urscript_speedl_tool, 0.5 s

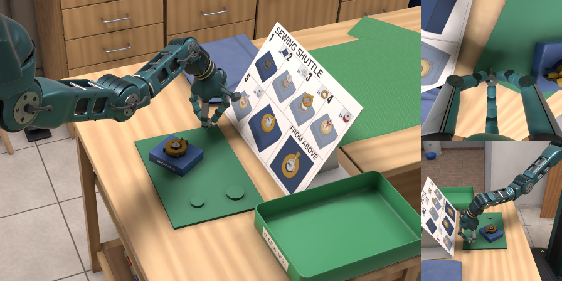R 31 1166 1513, 0 100 0, -94 0 -33, 21, tips 0 -18 152, 16 9 152, -17 10 152. Camera 1220, 2 63 77, 100 -3 0

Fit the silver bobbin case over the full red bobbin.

speedl(in_tool([0.016, 0.022, -0.075, 0.17, -0.26, 1.42]), a=5)
rq_move(244)
set_thumb([0.000, 0.000, 0.000])
set_index([0.000, 0.000, 0.000])
set_middle([0.000, 0.000, 0.000])
